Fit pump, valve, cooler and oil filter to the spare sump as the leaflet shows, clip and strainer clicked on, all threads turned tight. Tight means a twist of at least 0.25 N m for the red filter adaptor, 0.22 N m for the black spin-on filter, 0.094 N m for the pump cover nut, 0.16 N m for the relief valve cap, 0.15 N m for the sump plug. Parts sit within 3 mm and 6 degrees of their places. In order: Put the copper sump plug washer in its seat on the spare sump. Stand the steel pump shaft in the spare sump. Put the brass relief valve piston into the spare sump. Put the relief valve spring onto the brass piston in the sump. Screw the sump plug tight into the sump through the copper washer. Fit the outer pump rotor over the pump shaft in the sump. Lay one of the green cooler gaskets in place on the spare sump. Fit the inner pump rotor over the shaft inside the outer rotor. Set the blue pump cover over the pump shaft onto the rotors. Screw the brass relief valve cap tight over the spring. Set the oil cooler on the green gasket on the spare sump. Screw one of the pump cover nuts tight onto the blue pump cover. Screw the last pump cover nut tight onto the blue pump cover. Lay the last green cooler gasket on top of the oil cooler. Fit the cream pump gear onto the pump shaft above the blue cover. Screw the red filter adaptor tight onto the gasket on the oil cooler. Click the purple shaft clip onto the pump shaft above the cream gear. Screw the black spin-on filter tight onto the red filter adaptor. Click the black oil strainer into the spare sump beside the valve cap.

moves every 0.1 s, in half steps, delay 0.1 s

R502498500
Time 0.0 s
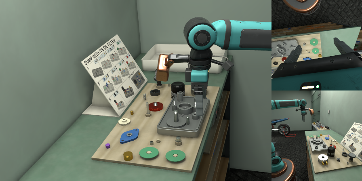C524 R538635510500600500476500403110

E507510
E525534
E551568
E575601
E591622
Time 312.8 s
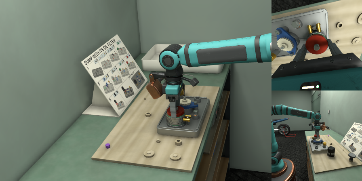C524 R523674576500600500462500407069

R502498499500646500500
R502498499500640500500
R501498498500612500500
R501498498500576500500
R501498498500548500500
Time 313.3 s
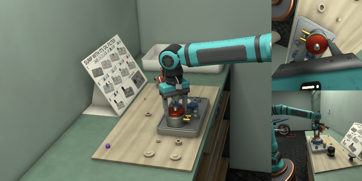C524 R523674576500600500404500471069

R500498498500534500500
R500498498500528500500
R500498498500526500500
R502498498500526500500
R502498498500526502500
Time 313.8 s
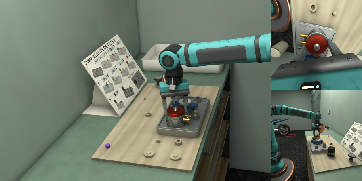C524 R523674576500600500400500492069

R502498498500526502500
R502498498500526502500
R502498498500526502500
R502498498500526500500
R502498498500526500500
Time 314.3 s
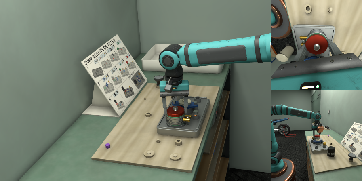C524 R523675576500600500401500511069

R502498498500526500500
R502498498500522500500
R502498498500516500500
R501498498500512500500
R502498500500510500500
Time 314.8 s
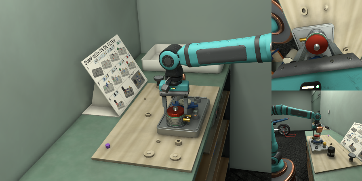C524 R523675576500600500403500525069

R502498499500510500500
R502498499500510500500
R501498498500510500500
R501498498500510500500
R501498497500510500500
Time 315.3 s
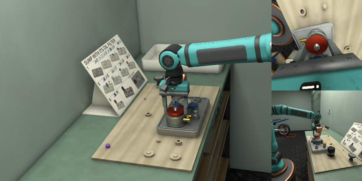C524 R523675576500600500405500530069

R502498499500500500500
hold
hold
hold
hold
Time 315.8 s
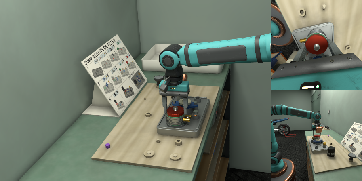C524 R523675576500600500405500532069

R502498499500500500500
R502498499500516500500
R501498497500532500500
R501498497500534500500
hold
hold
